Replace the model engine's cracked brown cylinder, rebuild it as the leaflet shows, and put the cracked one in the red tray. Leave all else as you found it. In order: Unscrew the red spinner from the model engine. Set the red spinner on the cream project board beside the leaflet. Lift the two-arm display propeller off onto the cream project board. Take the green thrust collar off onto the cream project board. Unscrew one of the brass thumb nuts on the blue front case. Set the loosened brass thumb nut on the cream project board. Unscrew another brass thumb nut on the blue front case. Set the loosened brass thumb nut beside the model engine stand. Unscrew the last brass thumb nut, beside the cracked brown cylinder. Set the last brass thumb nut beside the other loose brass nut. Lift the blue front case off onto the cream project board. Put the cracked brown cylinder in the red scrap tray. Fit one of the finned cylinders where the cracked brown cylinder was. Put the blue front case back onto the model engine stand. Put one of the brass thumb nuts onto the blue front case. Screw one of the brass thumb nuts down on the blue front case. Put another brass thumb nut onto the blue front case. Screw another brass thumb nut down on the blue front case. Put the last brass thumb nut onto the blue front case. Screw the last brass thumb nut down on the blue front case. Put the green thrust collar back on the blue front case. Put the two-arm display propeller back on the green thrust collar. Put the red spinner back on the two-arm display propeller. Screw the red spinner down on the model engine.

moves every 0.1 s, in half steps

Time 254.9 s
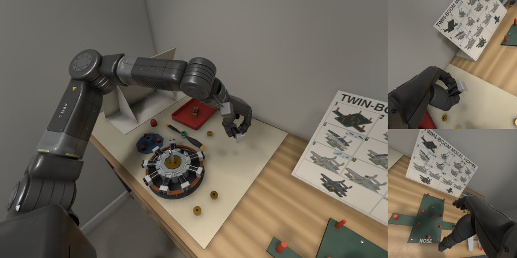C543 R563581251500600500588500548096t515488623i521606624m504606625r487607622l472604602e535572171 L522595347500600500407500464017t516471624i524440625m507437625r490457556l478458551e424548366

L496496479
hold
L498496499
hold
hold
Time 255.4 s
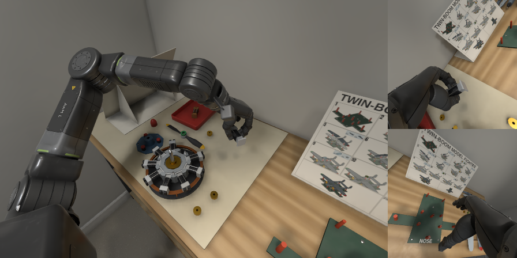C543 R563581251500600500588500548096t515488623i521606624m504606625r487607622l472604602e535572171 L521594344500600500407500464017t516471624i524440625m507437625r490457556l478458551e424548365

B500500501
B498498509
B496494525
L497498498 B493489543
B491486557
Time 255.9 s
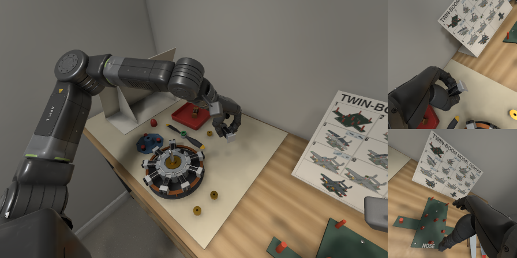C543 R562581260500600500584500555096t515488623i521606624m504606625r487607622l472604602e539572176 L512595349500600500410500457017t516471624i524440625m507437625r490457556l478458551e416548362

B490484566
B489483570
B490484568
B491486559
B493489547
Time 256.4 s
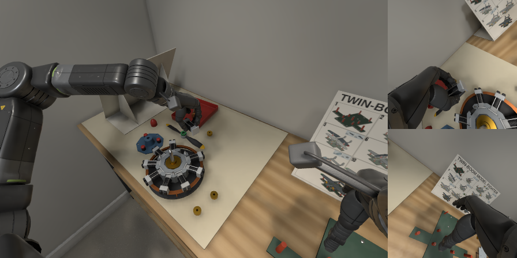C543 R553581282500600500569500573096t515488623i521606624m504606625r487607622l472604602e551572196 L484594357500600500422500437017t516471624i524440625m507437625r490457556l478458551e388548348

B495493530
B498497513
hold
hold
hold
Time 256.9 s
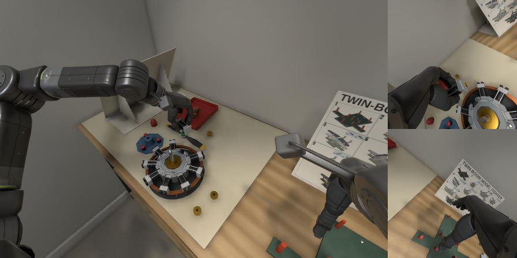C543 R551581286500600500566500575096t515488623i521606624m504606625r487607622l472604602e553572201 L480595358500600500425500434017t516471624i524440625m507437625r490457556l478458551e382548344

hold
hold
L498500499500506500500
L500504500499516502500
L500510500499530504500
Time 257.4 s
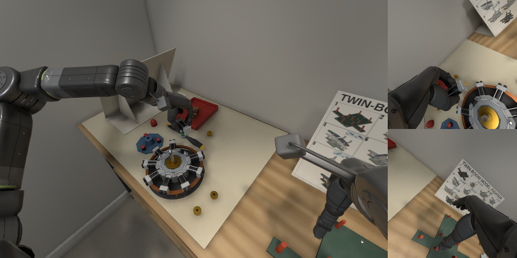C543 R551581285500600500566500575096t515488623i521606624m504606625r487607622l472604602e553572201 L480595358499600499420499440017t516471624i524440625m507437625r490457556l478458551e381549345

L498516499499544504500
L497524500499558504500
L497528500499570507500
L500532500501574508500e514542518
L501534498502576507500e520538516
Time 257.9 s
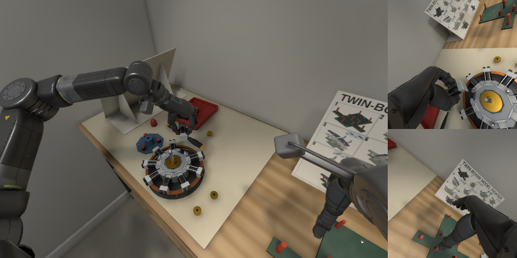C543 R551581286500600500566500575096t515488623i521606624m504606625r487607622l472604602e553572201 L480603359493600502401493491017t516471624i524440625m507437625r490457556l478458551e381558349

L500538497502576507500e526540515
L498540499502574507500e534538514
L498542499503564505500e533534510
R498498499 L500538497503550502500
L497532498503530502500t502468487
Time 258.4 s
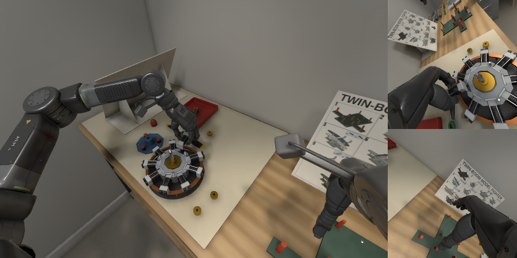C543 R551581286500600500566500575096t515488623i521606624m504606625r487607622l472604602e553572201 L480613358491599508411488544017t516471624i524440625m507437625r490457556l478458551e388567352

L498522499502516501500
L498512499
hold
hold
hold
L498500499504504498500
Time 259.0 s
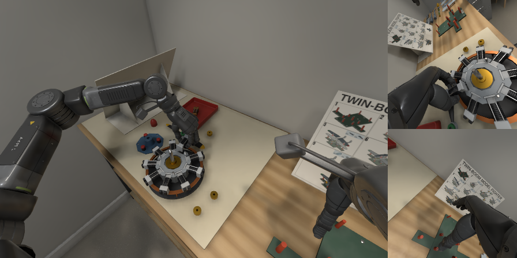C543 R551581286500600500566500575096t515488623i521606624m504606625r487607622l472604602e553572201 L480616358491599509413488547017t516471624i524440625m507437625r490457556l478458551e389569353

L498504499508506496500
L498506499
L497506498
L498506499
L498504499
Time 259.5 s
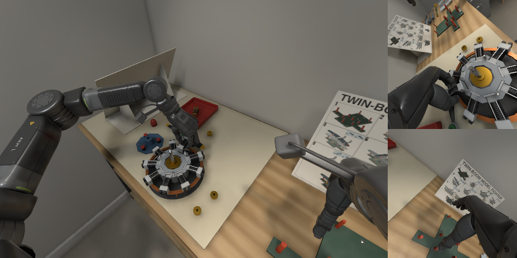C543 R551581286500600500566500575096t515488623i521606624m504606625r487607622l472604602e553572201 L480617359493599513414487549017t516471624i524440625m507437625r490457556l478458551e388570353

L498502496
L498498493
L498498493500502497500
L501496496
L501498496498500496500
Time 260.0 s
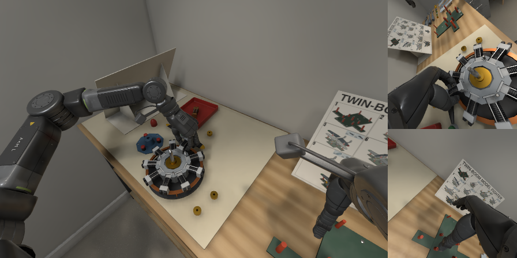C543 R551581286500600500566500575096t515488623i521606624m504606625r487607622l472604602e553572201 L480618358494599512414489550017t516471624i524440625m507437625r490457556l478458551e388570353

L504498495495500493500
L502500497495500491500
L500498497495500491500
L496498499493500489500
L496500502493500489500
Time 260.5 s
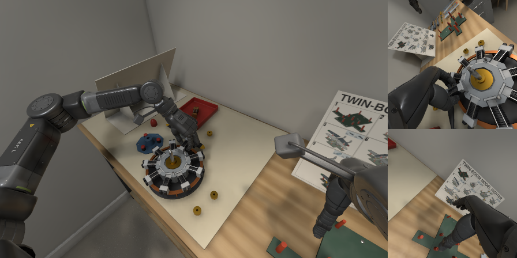C543 R551581286500600500566500575096t515488623i521606624m504606625r487607622l472604602e553572201 L481618357502600507413498550017t515471624i524440625m507437625r490457556l478458551e385573354

L496502502495500491500
L497500500496500492500
L497500500
L497500500498500499500
L497500500
